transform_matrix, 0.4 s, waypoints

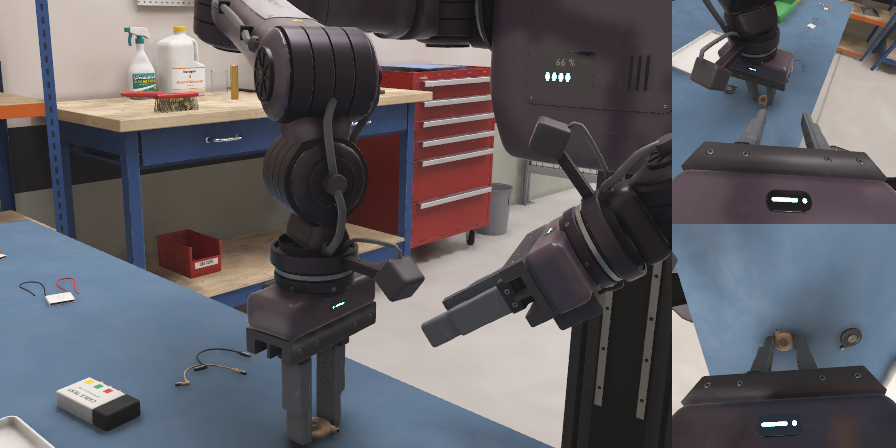R 513 -68 863, 0 0 -100, 100 4 0, 29. L 437 14 952, 23 -79 -57, -96 -28 0, 50. Camera 944 315 1183, -74 -62 -25, -64 77 0
right matrix: -0.042 0.999 0.003 0.513 0.999 0.042 -0.002 -0.068 -0.002 0.003 -1.000 0.863; gripper: 0.029
left matrix: 0.161 -0.961 0.226 0.437 -0.550 -0.278 -0.787 0.014 0.819 0.002 -0.573 0.952; gripper: 0.050

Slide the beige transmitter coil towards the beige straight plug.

right matrix: 0.117 0.993 0.001 0.511 0.993 -0.117 -0.004 -0.073 -0.004 0.001 -1.000 0.866; gripper: 0.000
left matrix: 0.161 -0.961 0.227 0.437 -0.550 -0.278 -0.788 0.015 0.820 0.002 -0.573 0.953
